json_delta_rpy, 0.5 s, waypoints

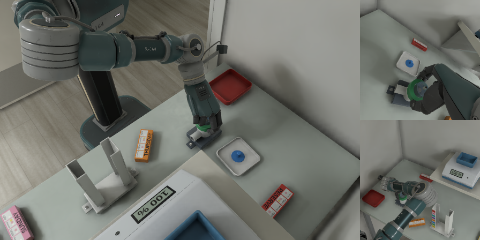R 553 -18 81, 0 0 -100, 93 -36 0, 50, tips 15 13 125, 24 78 125, 6 79 125, -10 40 61, -21 40 56. Camera 800 -410 738, -38 43 -82, 75 66 -1

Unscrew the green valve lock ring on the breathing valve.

{"arm": {"position": {"x": 1.5, "y": -0.6, "z": 1.2}, "rotation": {"roll": -0.1, "pitch": -0.5, "yaw": 53.7}, "grip": 0.37, "thumb": {"thumb_x": 0.2, "thumb_y": 16.4, "thumb_z": -2.1}, "index": {"index_x": -0.9, "index_y": -6.1, "index_z": -0.9}, "middle": {"middle_x": -0.8, "middle_y": -9.0, "middle_z": -1.8}, "ring": {"ring_x": 0.1, "ring_y": 0.9, "ring_z": -4.7}, "little": {"little_x": -0.4, "little_y": 1.3, "little_z": -4.0}}}
